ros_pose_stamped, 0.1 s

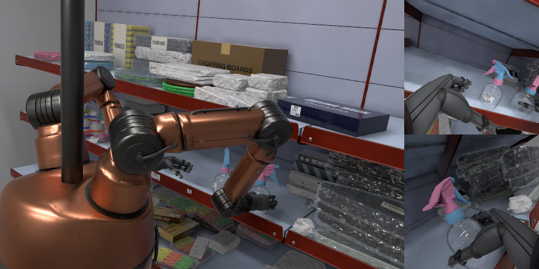R 555 -216 1202, 81 50 -30, 52 -85 -1, 81, tips 13 -9 104, 18 87 105, 3 88 106, -11 89 102. L 445 32 1240, 37 -86 -34, -92 -38 -4, 81, tips 13 10 103, 18 -89 104, 3 -89 105, -11 -90 102. Camera -484 -770 1720, 75 60 -27, 64 -76 10
right_pose: {position: {x: 0.5550, y: -0.2155, z: 1.2022}, orientation: {x: -0.776, y: -0.216, z: -0.570, w: 0.165}}
right_gripper: {position: 0.0806}
right_thumb: {thumb_x: 0.0132, thumb_y: -0.0087, thumb_z: 0.1037}
right_index: {index_x: 0.0183, index_y: 0.0870, index_z: 0.1049}
right_middle: {middle_x: 0.0034, middle_y: 0.0877, middle_z: 0.1059}
right_ring: {ring_x: -0.0107, ring_y: 0.0885, ring_z: 0.1023}
left_pose: {position: {x: 0.4454, y: 0.0324, z: 1.2403}, orientation: {x: 0.673, y: -0.467, z: 0.486, w: 0.305}}
left_gripper: {position: 0.0806}
left_thumb: {thumb_x: 0.0128, thumb_y: 0.0105, thumb_z: 0.1033}
left_index: {index_x: 0.0176, index_y: -0.0890, index_z: 0.1042}
left_middle: {middle_x: 0.0031, middle_y: -0.0893, middle_z: 0.1050}
left_ring: {ring_x: -0.0109, ring_y: -0.0901, ring_z: 0.1021}

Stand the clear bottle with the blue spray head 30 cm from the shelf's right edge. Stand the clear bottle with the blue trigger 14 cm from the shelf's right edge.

right_pose: {position: {x: 0.5370, y: -0.2268, z: 1.2098}, orientation: {x: -0.775, y: -0.216, z: -0.570, w: 0.165}}
right_thumb: {thumb_x: 0.0133, thumb_y: -0.0104, thumb_z: 0.1033}
right_index: {index_x: 0.0173, index_y: 0.0893, index_z: 0.1037}
right_middle: {middle_x: 0.0035, middle_y: 0.0900, middle_z: 0.1057}
right_ring: {ring_x: -0.0107, ring_y: 0.0905, ring_z: 0.1021}
left_pose: {position: {x: 0.4452, y: 0.0324, z: 1.2404}, orientation: {x: 0.673, y: -0.467, z: 0.486, w: 0.305}}
left_thumb: {thumb_x: 0.0124, thumb_y: 0.0102, thumb_z: 0.1033}
left_index: {index_x: 0.0175, index_y: -0.0889, index_z: 0.1042}
left_middle: {middle_x: 0.0031, middle_y: -0.0895, middle_z: 0.1050}
left_ring: {ring_x: -0.0108, ring_y: -0.0903, ring_z: 0.1021}
